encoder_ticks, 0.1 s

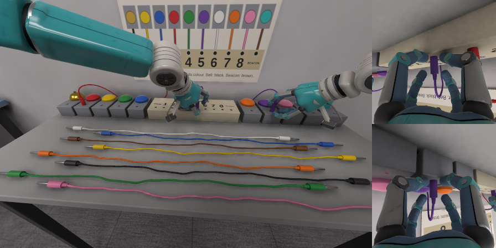R joints 58 69 -81 95 60 -19 -18, 570 -311 62, 61 36 -71, 7 86 50, 34, tips 0 -20 122, 21 0 122, 0 27 123, -27 0 123. L joints 75 20 -87 74 40 -43 12, 590 -34 62, 58 -36 -73, -1 89 -45, 35, tips 0 21 122, 21 0 122, 0 -27 123, -27 0 123. Torso joints 428. Base. Head 0 35. Camera 165 0 278, 82 0 -57, 0 -100 0
2704,2832,1129,3129,2727,1830,1846,34,0,-20,122,21,0,122,0,27,123,-27,0,123,2907,2279,1063,2893,2508,1564,2184,35,0,21,122,21,0,122,0,-27,123,-27,0,123,428,0,0,2048,2049,2445

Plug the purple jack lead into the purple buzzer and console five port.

2702,2860,1134,3161,2726,1823,1853,23,0,-15,120,11,0,118,0,17,119,-16,0,119,2913,2305,1062,2941,2502,1543,2204,36,0,27,124,28,0,124,0,-24,124,-24,0,123,427,0,0,2048,2049,2445
